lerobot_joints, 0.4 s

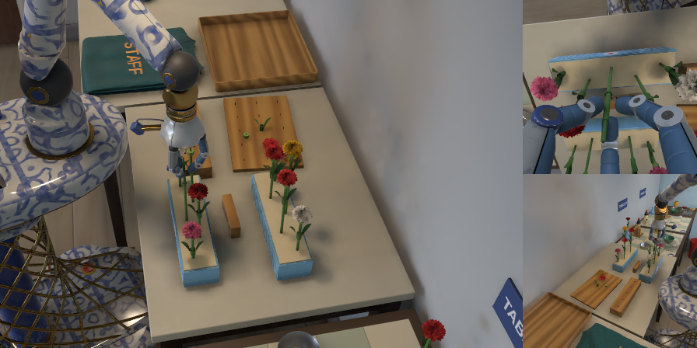R joints 39 7 -22 121 2 52 -97, 234 -309 237, -2 -1 -100, 82 57 -2, 14, tips 0 -16 147, 13 7 147, -13 7 147. Torso joints 566. Base. Camera -184 -1195 1225, 40 57 -72, 84 -54 4
{"j1.pos": 39.1, "j2.pos": 7.2, "j3.pos": -22.0, "j4.pos": 120.8, "j5.pos": 1.8, "j6.pos": 52.5, "j7.pos": -96.7, "grip.pos": 10, "thumb_x.pos": 0.0, "thumb_y.pos": -15.6, "thumb_z.pos": 147.0, "index_x.pos": 13.2, "index_y.pos": 7.4, "index_z.pos": 146.9, "middle_x.pos": -12.6, "middle_y.pos": 7.5, "middle_z.pos": 146.7, "t1.pos": 565.9, "forward.pos": 0.0, "left.pos": 0.0, "turn_left.pos": 0.0}

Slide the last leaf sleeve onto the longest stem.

{"j1.pos": 39.0, "j2.pos": 6.2, "j3.pos": -22.0, "j4.pos": 120.0, "j5.pos": 1.3, "j6.pos": 54.2, "j7.pos": -96.3, "grip.pos": 11, "thumb_x.pos": 0.0, "thumb_y.pos": -15.9, "thumb_z.pos": 147.0, "index_x.pos": 13.2, "index_y.pos": 7.8, "index_z.pos": 146.9, "middle_x.pos": -13.4, "middle_y.pos": 8.0, "middle_z.pos": 146.8, "t1.pos": 565.9, "forward.pos": 0.0, "left.pos": 0.0, "turn_left.pos": 0.0}
